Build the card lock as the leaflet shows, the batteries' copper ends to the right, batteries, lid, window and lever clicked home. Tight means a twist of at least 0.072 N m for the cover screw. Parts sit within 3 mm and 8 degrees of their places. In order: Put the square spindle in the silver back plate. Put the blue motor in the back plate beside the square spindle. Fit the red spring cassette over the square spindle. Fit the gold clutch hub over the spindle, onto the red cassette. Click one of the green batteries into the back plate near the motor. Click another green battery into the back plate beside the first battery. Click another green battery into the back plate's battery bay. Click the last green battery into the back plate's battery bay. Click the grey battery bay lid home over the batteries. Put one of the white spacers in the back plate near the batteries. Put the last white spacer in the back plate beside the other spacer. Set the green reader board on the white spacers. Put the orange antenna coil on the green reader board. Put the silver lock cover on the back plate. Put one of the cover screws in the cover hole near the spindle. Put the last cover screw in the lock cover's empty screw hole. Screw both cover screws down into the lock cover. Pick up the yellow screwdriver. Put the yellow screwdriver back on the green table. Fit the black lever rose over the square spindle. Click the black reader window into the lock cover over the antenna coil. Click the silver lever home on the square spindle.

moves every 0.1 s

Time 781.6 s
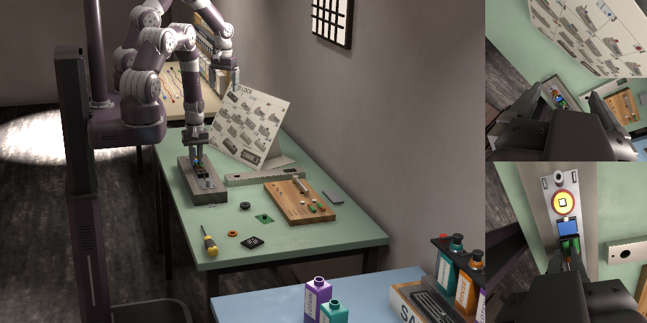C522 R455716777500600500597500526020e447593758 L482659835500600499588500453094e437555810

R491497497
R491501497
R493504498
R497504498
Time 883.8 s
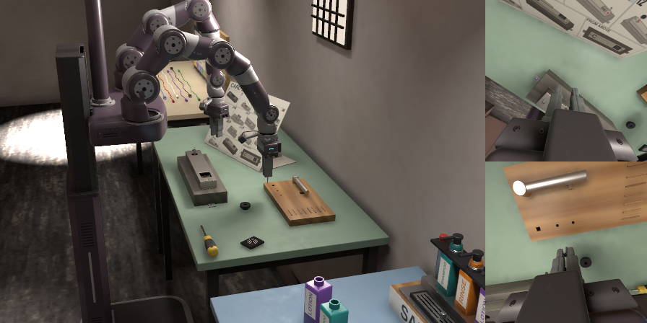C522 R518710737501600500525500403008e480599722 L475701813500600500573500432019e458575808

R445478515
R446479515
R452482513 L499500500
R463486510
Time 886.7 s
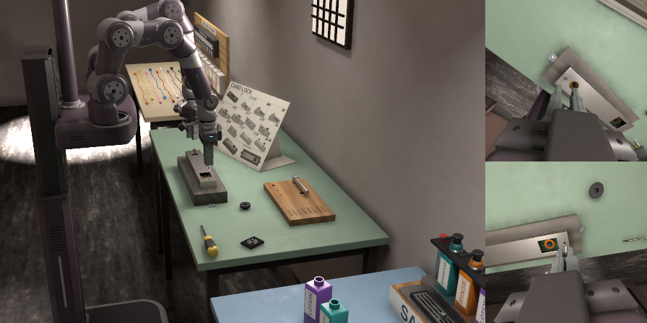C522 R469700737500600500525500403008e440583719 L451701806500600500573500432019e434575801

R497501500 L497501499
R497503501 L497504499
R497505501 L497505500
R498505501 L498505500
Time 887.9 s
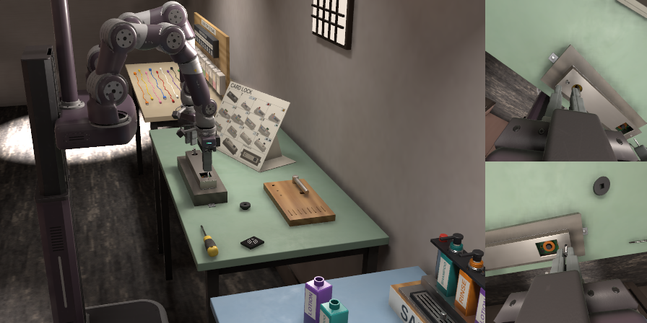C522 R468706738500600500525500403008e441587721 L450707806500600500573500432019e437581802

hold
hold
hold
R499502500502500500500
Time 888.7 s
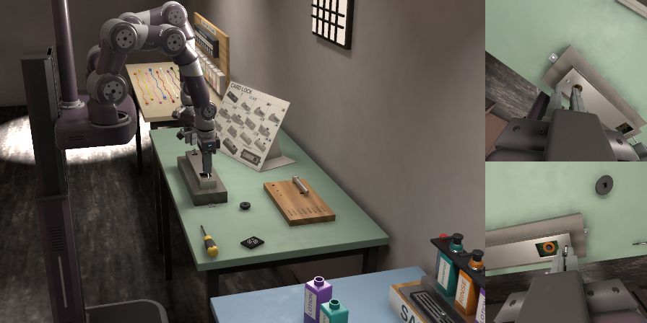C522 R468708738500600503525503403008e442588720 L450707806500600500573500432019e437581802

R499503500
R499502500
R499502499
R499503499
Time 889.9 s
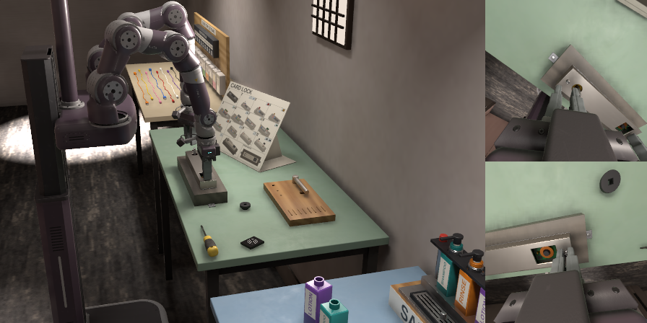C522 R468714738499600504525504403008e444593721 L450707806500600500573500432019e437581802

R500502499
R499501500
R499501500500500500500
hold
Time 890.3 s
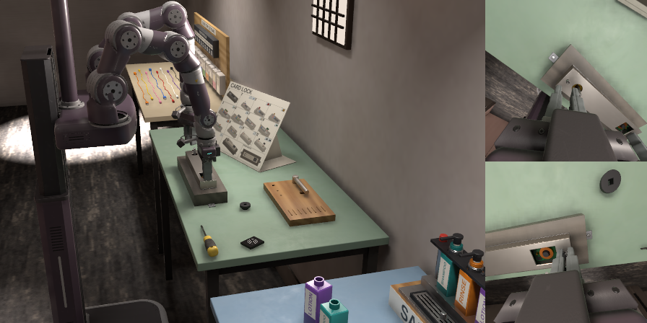C522 R468715738500600503525503403008e444594721 L449707806500600500573500432019e437581802

hold
R499499500
hold
hold
hold
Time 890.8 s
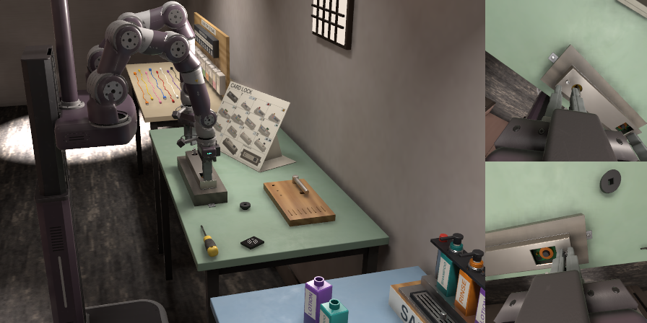C522 R468715738499600503525503403008e444594721 L450707806500600500573500432019e437581802

R499500500500513501506 L502505502
R499500500500527501500 L506511504
R499501500500533501500 L505514503
R499501500500533501500 L502514501
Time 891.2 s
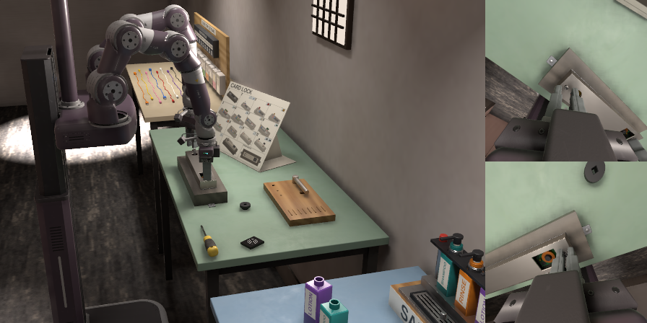C522 R468715738500600503494503400008e445594722 L451711807500600500573500432019e439585803

R499501499500533501500 L500512500
R499501499501533501500 L499509499500503499488
R499501499501533501500 L500505499500521499500
R499501499500532502500 L500501499500542500500
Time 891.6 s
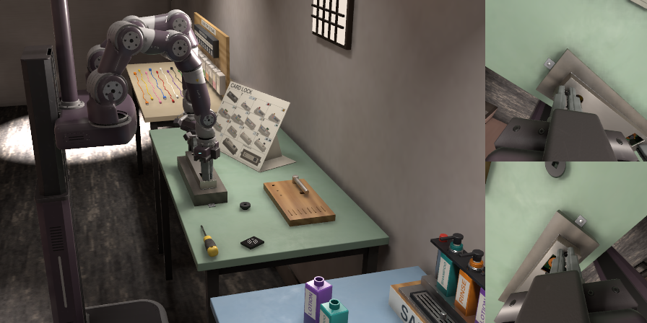C522 R468715738500600504449503414008e446593722 L451715807500600500564500423008e440588804

R499501499500531502500 L500500500500553500500
R499501499500531501500 L500500500499555500500
R499500499500532501500 L500500499499557500500
R498500498500533501500 L499500499499558500500
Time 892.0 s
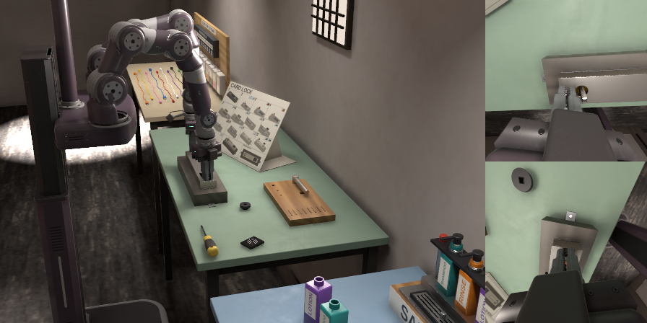C522 R468715738500600504419502441008e447593723 L451715807500600500501500400008e442588804

R498500498500533501500e500501500 L500500499500559500500
R498500498500533502500 L499500499500559500500
R498500498500533502500 L499500499500560500500
R498500498500533502500 L499500499500559500500
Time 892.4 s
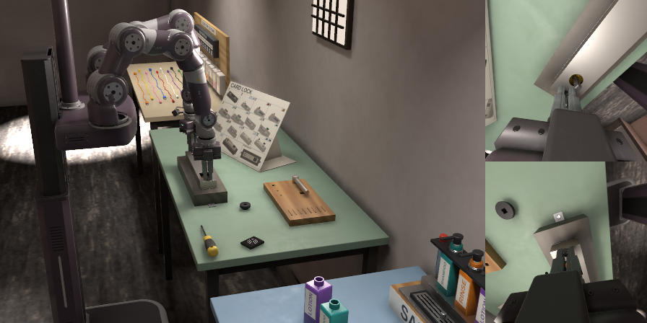C522 R468715738500600504400500492008e447592723 L451715807500600500418500442008e442588804

R498500498500533502500 L499500499500559499500
R498500498500533502500 L499500499499559499500
R497500498499533501500 L499500499499559500500
R497500498499533502500 L499500499500559500500
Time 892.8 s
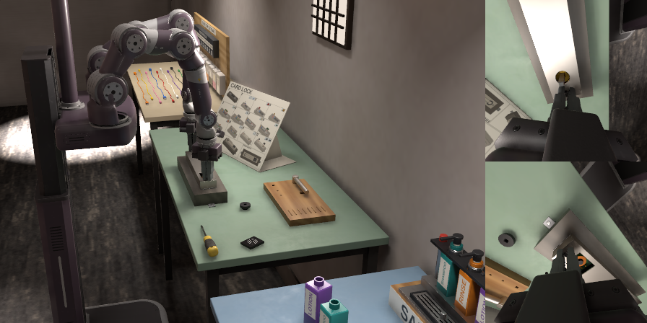C522 R468715738500600504408499540008e449592724 L451715807500600500403500525008e442588805

R497500498500533502500 L499500499500559500500
R497500498500532502510 L499500499500557499507
R497500498500506501507e500502499 L499500499500524499500
R498500499500470499500 L499500499500477500500
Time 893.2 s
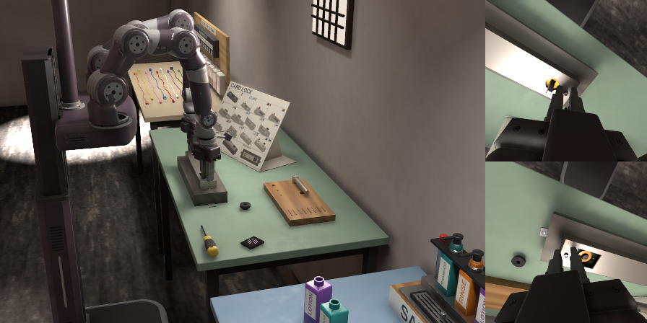C522 R468715738499600504427497568015e450592725 L452715807500600500440500580015e442588804

R499500500500447498500 L499499499500448500500
R500500500500440498500 L500499500500441500500
R500500500500440498500 L499500500501440500500
R500500499500440498500 L498500500501440500500
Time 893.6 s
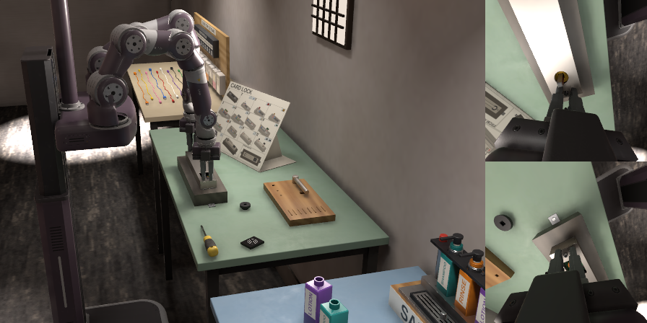C522 R468715738499600503400499504016e448592724 L452715807500600500403500523015e442588804

R499500499500440498500e494504496 L499499499500441500500
R499500499500440498500 L499499499500441500500
R500500499500440497500 L499500499500440500500
R500500499500440498500 L499500499500440500500
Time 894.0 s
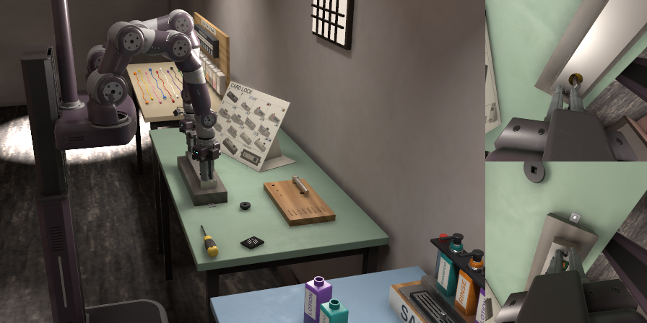C522 R467715738499600503442502419015e446593723 L452715807500600500428500430015e442588805

R500500499500440498500 L499499499500441500500
R500500499500440498500 L499499499501441501500
R500500499501440498500 L499499499501441501500
R500500499501440498500e496503497 L499499499500441500500
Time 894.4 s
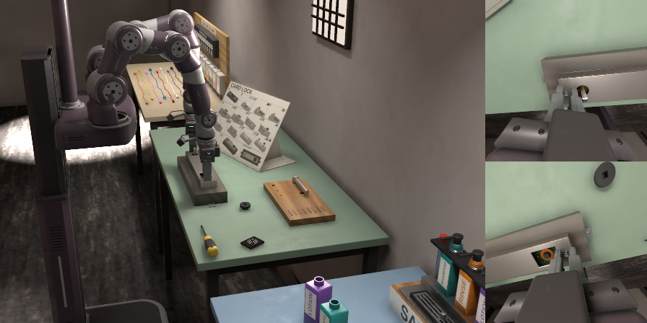C522 R467715738499600503525503403015e445594722 L452715807500600500508500400015e442588804

R500500499500440497500 L499500499500441499500
R500500499500440497500 L498500499500440500500
R499500499500440498500 L498500500500441500500
R499500499500440498500 L499499500500441500500
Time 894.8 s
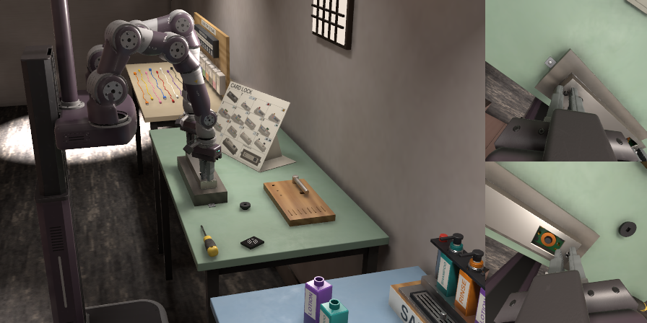C522 R468715738499600503585503448015e444594721 L451715807500600500575500434015e442588804

R500500500500440497500e496503498 L500499499500441500500
R500500500500440497500 L499499499500441500500
R499500499500440498500 L499499500501441500500
R500500499500440498500 L499499500501440500500
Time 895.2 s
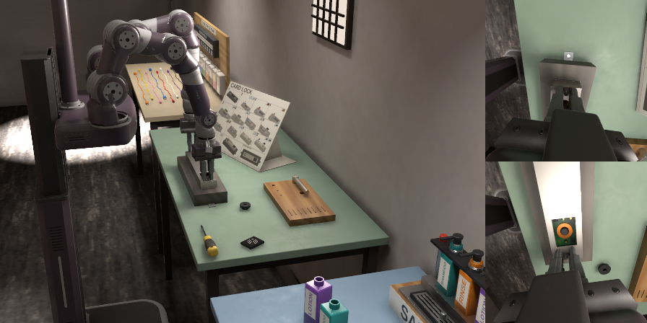C522 R467715738499600503594500533016e442595720 L451715807500600500599500515015e442588804

R500500499500440498500 L499499499500440500500
R499500499501440497500e495503497 L500499499500441500500
R499500499501440497500 L500499499501441500500
R499500499500440498500 L499499499501442500500
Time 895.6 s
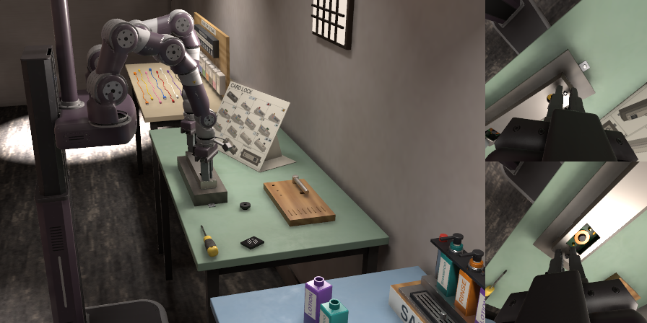C522 R467715738499600504535497594015e441596719 L451715807500600500551500586015e443588805

R501500499500457498500 L499499499500458500500
R501500499500481499500 L500499499500481500500
L499500499
hold
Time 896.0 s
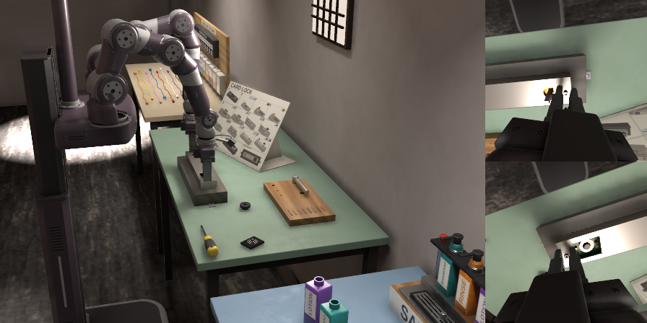C522 R468715738499600503486497599015e441596719 L452715807500600500503500600015e443588804

hold
R500500500500525500492 L499499499500525500492
R500500500500549501500 L499499499500550500500
R499500499500559502500 L499499500500560500500
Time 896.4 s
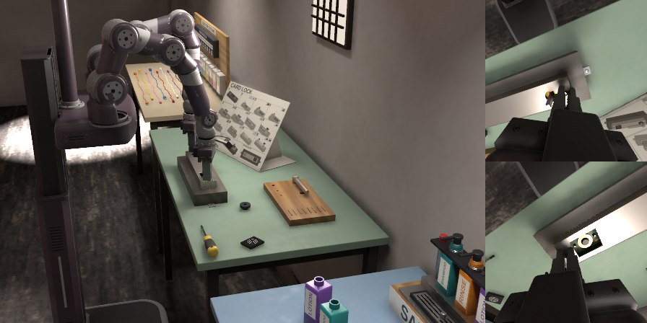C522 R468715738499600503520497598008e441596720 L451715807500600500538500593008e443588804

R499500499500560502500 L499499500499560500500
R499500499500560502500 L499499499499559500497
R499500499500560502500 L499499499500559499505
R499500499500561502500 L499499499500560499500
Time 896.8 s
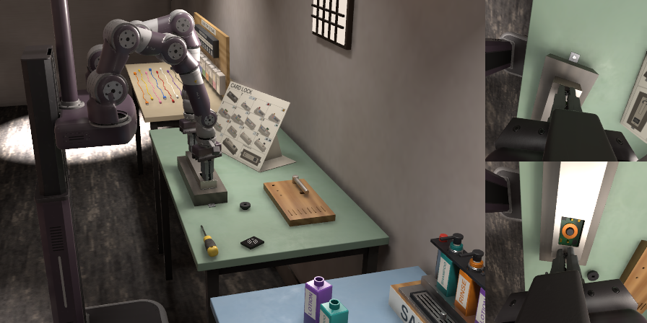C522 R468715738499600503582499557008e443595721 L451715807500600500592500540008e443588804

R498500498500561502500 L499499499499560500500
R498500498500560502500 L499499499499559500500
R498500498500560503500 L499499500500559500500
R498500498500559503500e502500500 L499499500500558499500
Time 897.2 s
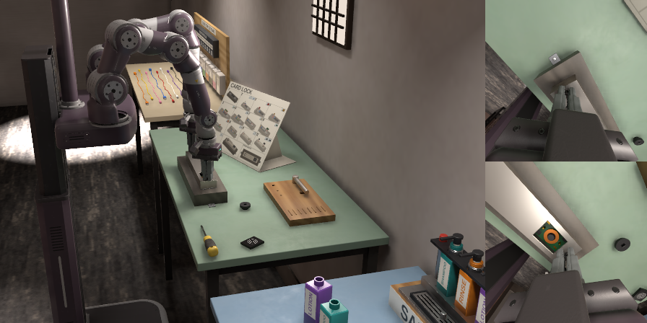C522 R468715738500600503592501462008e444594721 L451715807500600500583500445008e442588804

R497500499500558503500 L499499499500557500500
R497500499500558502500 L499499499500557500500
R497500499500559502500 L499499499500559500500
R497500499500560503500 L499499499500559499500
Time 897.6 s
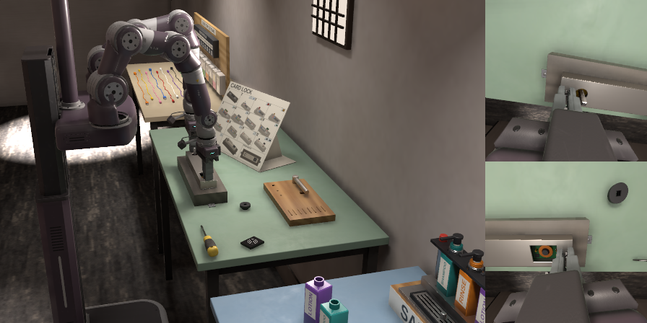C522 R468715738500600503531503405008e445594722 L451715807500600500513500401008e442588804

R497500499501560503500 L499499499499559499500
R497500499501560503500 L499499499499559500500
R497500499500560503500e502500501 L499499499500560500500
R497500500500560503500 L499499499500560500500
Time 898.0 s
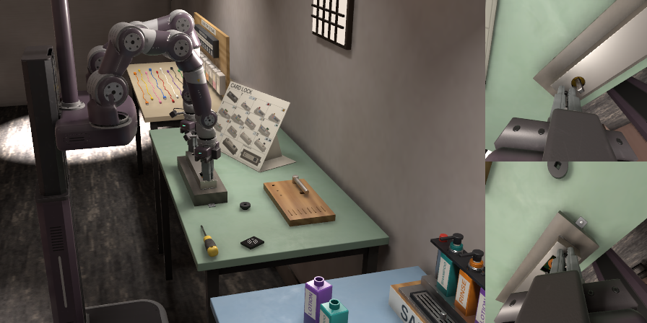C522 R468715737499600503447502415008e446593723 L451715807500600500432500427008e442588804

R497500500500560502500 L499499499500559499500
R497500500500560502500 L499499499499559499500
R497500500501560502500 L499499499499559500500
R497500500501560503500 L499499499500559500500
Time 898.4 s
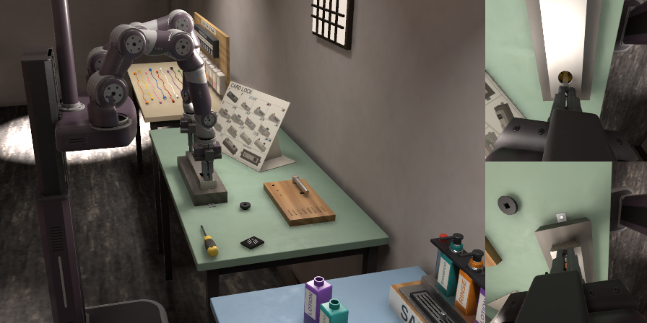C522 R468715737500600503401500487008e448592724 L451715807500600500400500506008e442588804

R497500500501560503500e504500502 L499499499500559500500
R498500500500560502500 L499499499499560499500
R498500500500554502507 L499499499499554499510
R498500500500516501500 L499499499500515500507
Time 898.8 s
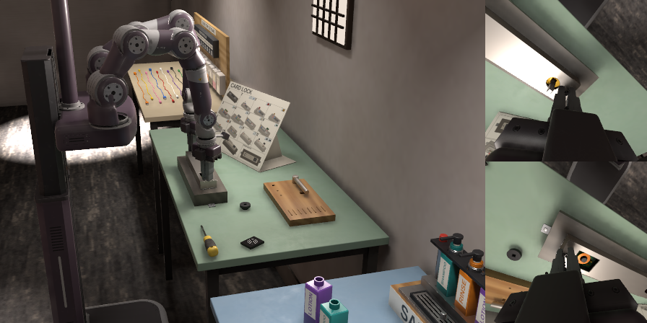C522 R468715737500600503425498566008e450591725 L451715807500600500439500579016e442588804

R498500500500471500500 L499499499500470500500
R499500500500445498500e494504496 L499499499500445500500
R500500500500439498500 L499499500500440500500
R500500500500439498500 L498500500501440500500
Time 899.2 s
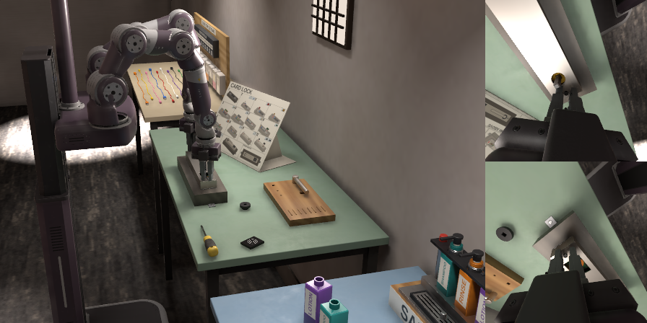C522 R468715738499600503401499511016e448592724 L452715807500600500404500529015e443588805

R499500499500440498500 L499500500501440500500
R500500499501440498500 L499499499500440500500
R500500499500440498500 L499499498500440500500
R500500499500440498500 L499500499500441500500
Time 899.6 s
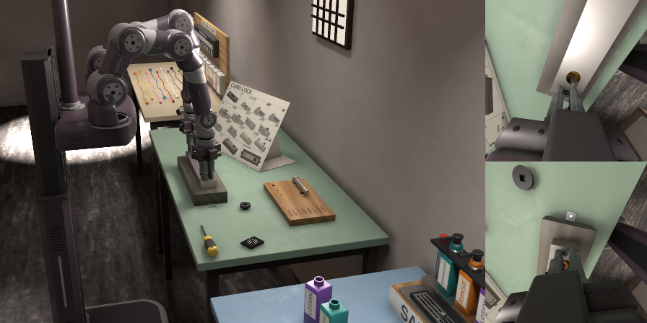C522 R468715738499600503428502430015e447593723 L452715807500600500417500444015e442588805

R499500499500440498500 L499500499500441500500
R500500499500440498500 L498499499500441500500
R500500499500440498500e493504495 L498499499500441501500e501500500
R501500499501440498500 L499500499500441501500
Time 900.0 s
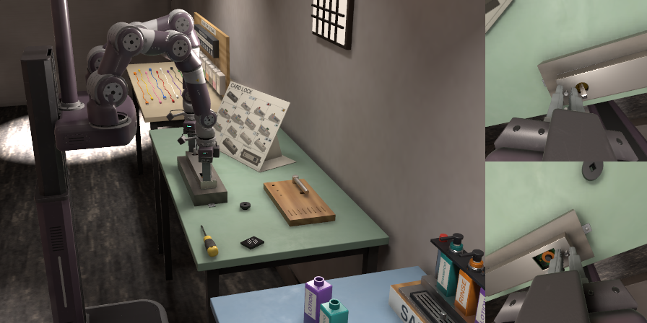C522 R467715738499600503508503400015e445594722 L452715807500600500490500400015e443588805

R500500499501440497500 L499500499501441500500
R500500499500440497500 L499500499501440500500
R499500499500440498500 L499499499501440500500
R500500499500440498500 L499499499500441500500
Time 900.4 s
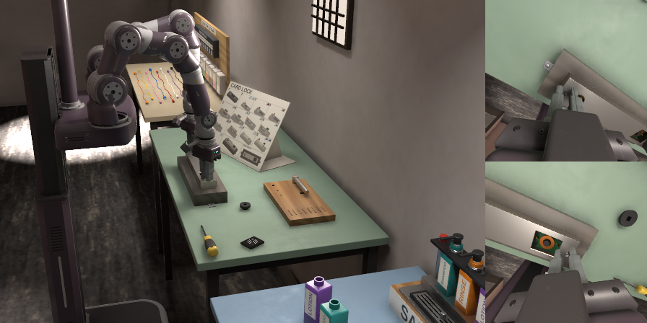C522 R467715738499600503582503443015e444594721 L451715807500600500571500429015e443588804

R500500499500440497500 L499499500500441500500
R500500500500440497500 L500499500500441500500
R499500500500440498500 L499499500500441500500
R499500499500440498500 L499499499501441500500
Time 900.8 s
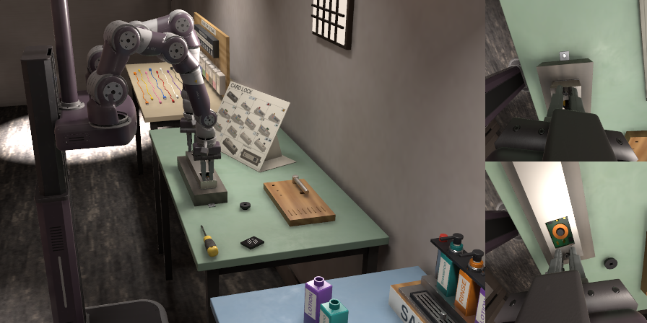C522 R468715738499600503596500527016e443595721 L451715807500600500600500509015e442589805

R499500499500440497500e495503497 L500499499501441500500
R499500499500440497500 L499499499500441500500
R500500499500440498500 L499499499500440500500
R500500499500440498500 L500499499501440500500
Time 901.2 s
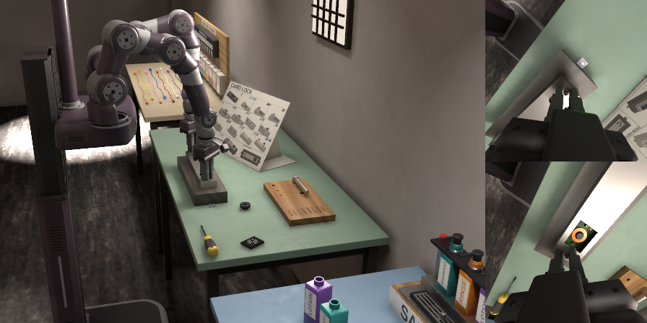C522 R467715738499600503541498591015e442596720 L451715807500600500556500583015e443588805

R500500499500442498500 L499499500501443500500
R500500499501462498500 L499499500501463500500
R500500499501485499500 L499499499500486500500
hold
